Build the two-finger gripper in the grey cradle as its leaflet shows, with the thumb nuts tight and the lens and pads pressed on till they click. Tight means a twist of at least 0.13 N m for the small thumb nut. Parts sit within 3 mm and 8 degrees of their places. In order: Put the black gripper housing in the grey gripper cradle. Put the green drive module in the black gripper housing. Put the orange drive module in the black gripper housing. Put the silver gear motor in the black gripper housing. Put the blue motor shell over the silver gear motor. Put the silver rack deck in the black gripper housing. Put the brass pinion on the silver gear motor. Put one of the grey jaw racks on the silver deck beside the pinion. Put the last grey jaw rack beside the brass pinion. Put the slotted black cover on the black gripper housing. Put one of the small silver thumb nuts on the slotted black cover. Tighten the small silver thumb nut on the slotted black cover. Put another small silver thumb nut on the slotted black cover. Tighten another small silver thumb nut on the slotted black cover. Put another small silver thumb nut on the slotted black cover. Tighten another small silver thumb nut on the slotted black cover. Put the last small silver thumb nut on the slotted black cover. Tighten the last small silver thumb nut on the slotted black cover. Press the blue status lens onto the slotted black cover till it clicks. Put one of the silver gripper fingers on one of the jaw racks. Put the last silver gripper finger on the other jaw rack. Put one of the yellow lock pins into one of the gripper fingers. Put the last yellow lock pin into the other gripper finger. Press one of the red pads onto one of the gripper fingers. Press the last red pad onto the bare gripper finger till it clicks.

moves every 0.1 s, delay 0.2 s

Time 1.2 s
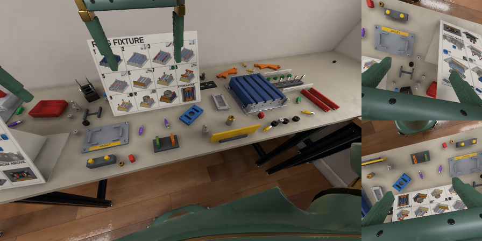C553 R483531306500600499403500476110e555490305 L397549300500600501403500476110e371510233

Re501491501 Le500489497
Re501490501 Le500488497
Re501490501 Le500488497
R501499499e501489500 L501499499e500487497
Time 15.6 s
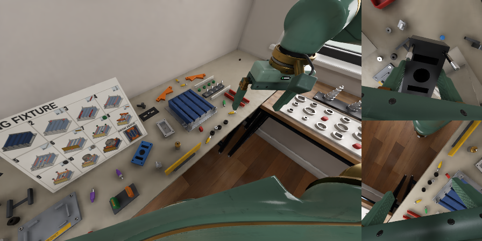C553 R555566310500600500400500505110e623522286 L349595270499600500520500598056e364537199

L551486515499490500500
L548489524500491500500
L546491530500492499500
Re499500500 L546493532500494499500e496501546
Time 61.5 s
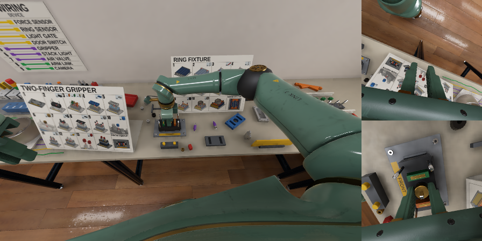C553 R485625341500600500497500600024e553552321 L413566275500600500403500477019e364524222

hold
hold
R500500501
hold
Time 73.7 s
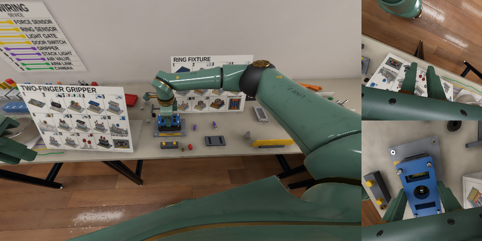C553 R485620341500600500498500600055e553549322 L413566275500600500403500477019e364524222

R500505500
R500505499
R500504499
R500504500
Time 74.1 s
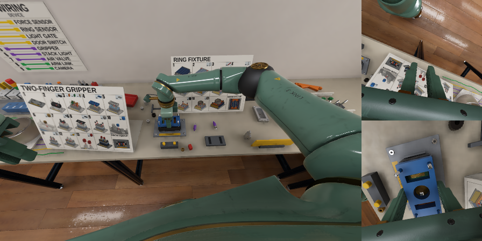C553 R485623341500600500498500600055e553551322 L413566275500600500403500477019e364524222

R500504500
R500504499
hold
hold
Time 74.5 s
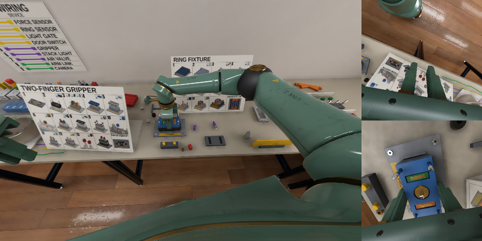C553 R485625341500600500498500600055e553552321 L413566275500600500403500477019e364524222

R500499500
hold
hold
hold
R500500500500500500515
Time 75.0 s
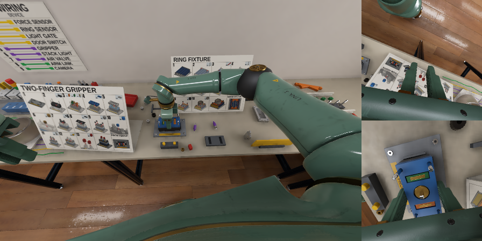C553 R485625341500600500498500600055e553552321 L413566275500600500403500477019e364524222

R500500500500500500510
hold
hold
R500494499
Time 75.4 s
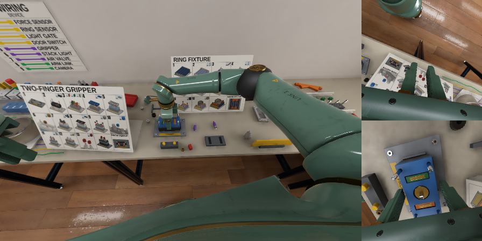C553 R485625341500600500498500600065e552552321 L413566275500600500403500477019e364524222

R501480499
R501474500
R501484499
R500495499
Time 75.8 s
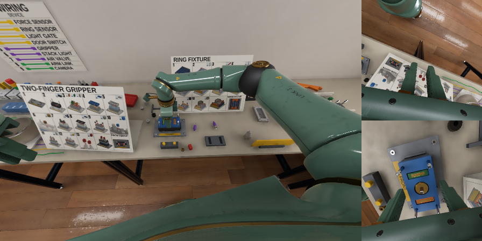C553 R485620341500600500498500600065e553549322 L413566275500600500403500477019e364524222

hold
R500500500
hold
R501499499
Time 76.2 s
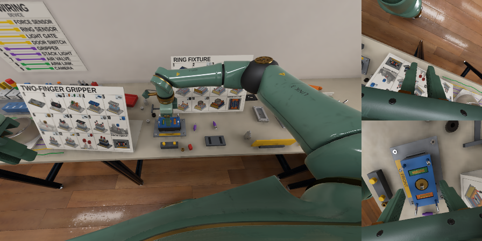C553 R485617341500600500498500600065e554547322 L413566275500600500403500477019e364524222

R504489500500502500500
R508476502500505500500
R521476505500510500500
R537484507500515500500
R548492509500518500500
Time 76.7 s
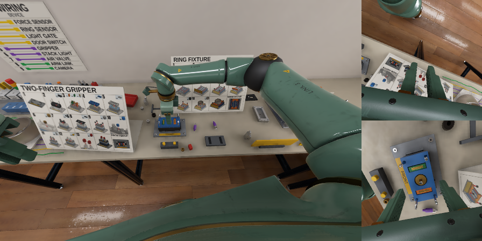C553 R486612341500600500501500600065e556544322 L413566275500600500403500477019e364524222

R553497510500518500500
R553500510499518500500
R553500510499518499500
R554500510500518499500
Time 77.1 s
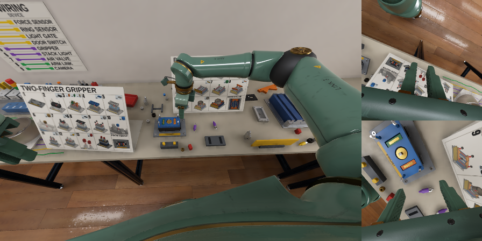C553 R506608345500600501526500597065e574541321 L413566275500600500403500477019e364524222

R554500510500518500500
R554500511500518500500
R553500511500517499500
R553500510500518499500
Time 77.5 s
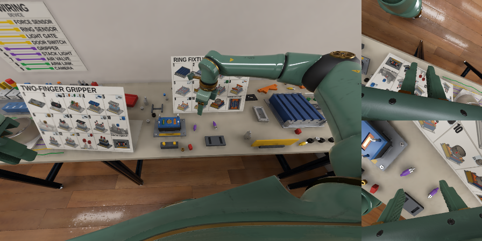C553 R529608349499600500552500586065e593541315 L413566275500600500403500477019e364524222

R553500510500518499504
R553499511500518500500
R553499511500518500500
R553500510500517499500
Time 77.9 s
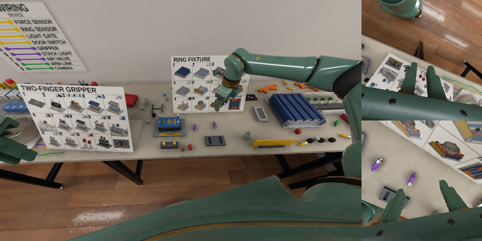C553 R553608354500600500573500569067e606541306 L413566275500600500403500477019e364524222

R553500510500517499500
R554499511500518500500
R554499511500518500500
R553500510500518499503
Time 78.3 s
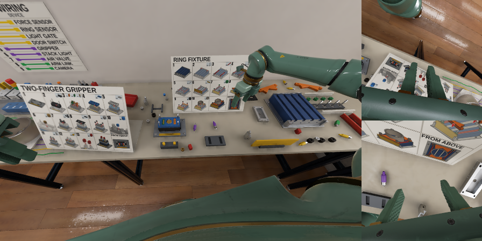C553 R576608359500600500588500547069e615541298 L413566275500600500403500477019e364524222

R553500511500518499500
R552500511501517499495
R550501510501517499500
R538507507500515499500
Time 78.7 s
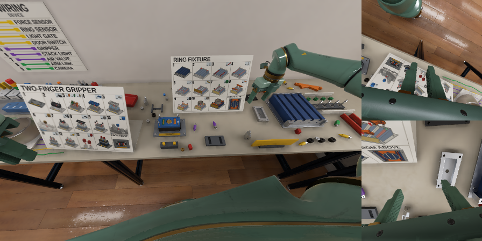C553 R600608364499600499598501520072e618541295 L413566275500600500403500477019e364524222

R522515504500513499500
R509513502501508499500
R502505501
hold
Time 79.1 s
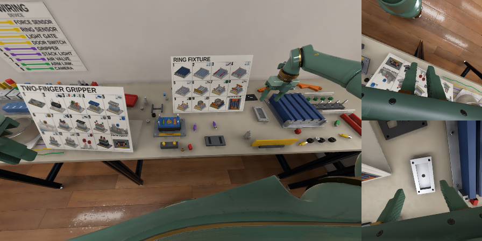C553 R616612367500600499600500497067e617543296 L413566275500600500403500477019e364524222

hold
hold
hold
R500509498
R499519495500501500500
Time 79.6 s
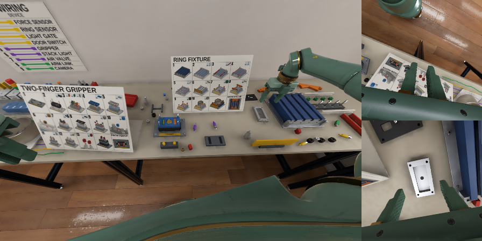C553 R617613367500600500600500495067e617543296 L413566275500600500403500477019e364524222

R499527494
R500529494500501500500
R499526494
R499520495
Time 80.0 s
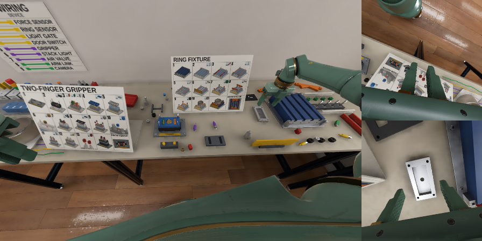C553 R617621366500600500600500494067e617546295 L413566275500600500403500477019e364524222

R500510497
R500502499
R500500499
hold
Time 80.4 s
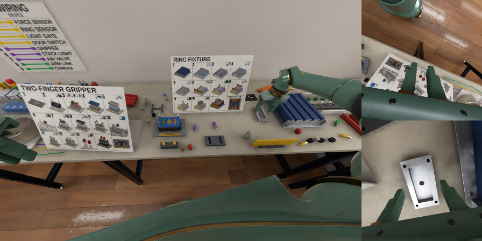C553 R616629364500600500600500493067e616550295 L413566275500600500403500477019e364524222

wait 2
R500506500
R500512500
R500514500
R500513499
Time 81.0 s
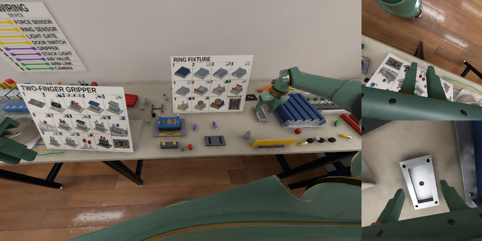C553 R616631364500600500600500493067e616550295 L413566275500600500403500477019e364524222

R501508499
R500502500
hold
R500500500500501500460
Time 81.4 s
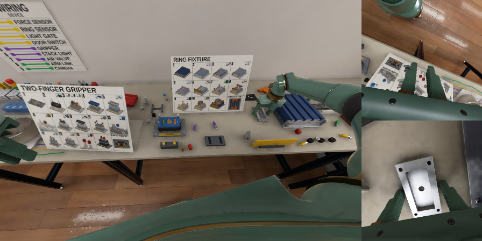C553 R617636363500600500600500493067e615553296 L413566275500600500403500477019e364524222

R500500500500500500460
R500499499500500500460
R500499499500500500490
R500499500500500500490
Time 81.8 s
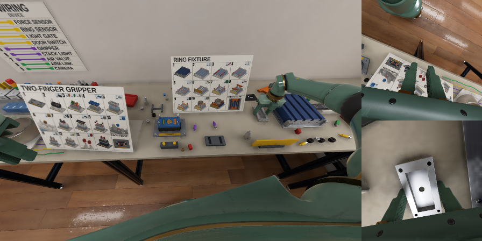C553 R616636364500600500600500493056e614553297 L413566275500600500403500477019e364524222

R500499500500500500490
hold
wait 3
R500484499
R500468500500499500500
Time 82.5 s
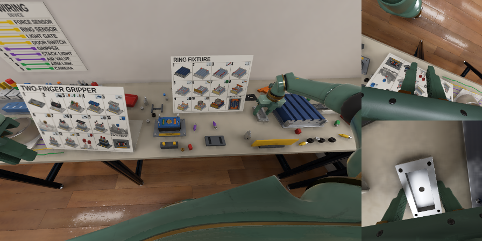C553 R616636364500600500600500493056e614553297 L413566275500600500403500477019e364524222

R500454500500495501500
R498448499500489501500
R491451498500485500500
R480460496499483500500
